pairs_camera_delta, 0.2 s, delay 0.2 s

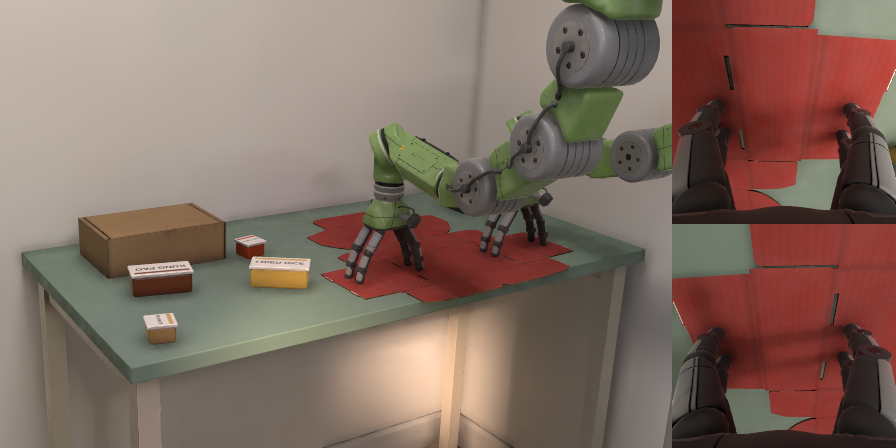R 394 44 1999, -4 95 30, -82 14 -56, 126, tips 18 -75 147, 18 74 146, -18 74 146, -18 -75 146. L 98 90 1815, -4 95 30, -82 14 -55, 126, tips 18 74 147, 18 -75 147, -18 -75 147, -18 74 147. Base. Camera 634, 3 -95 -30

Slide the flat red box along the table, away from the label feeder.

R: position x=+18 y=+18 z=-44 rotation rx=-0.6 ry=+1.2 rz=+0.0 thumb thumb_x=+1 thumb_y=+2 thumb_z=+1 index index_x=+0 index_y=-1 index_z=+0 middle middle_x=+0 middle_y=-1 middle_z=+0 ring ring_x=+0 ring_y=+1 ring_z=+0 | L: position x=+15 y=+19 z=-39 rotation rx=-0.2 ry=+1.0 rz=+0.0 thumb thumb_x=+0 thumb_y=+0 thumb_z=+0 index index_x=+0 index_y=+2 index_z=+1 middle middle_x=+0 middle_y=+2 middle_z=+0 ring ring_x=+0 ring_y=+0 ring_z=+0 | base forward=+0 left=+0 turn_left=+0.0
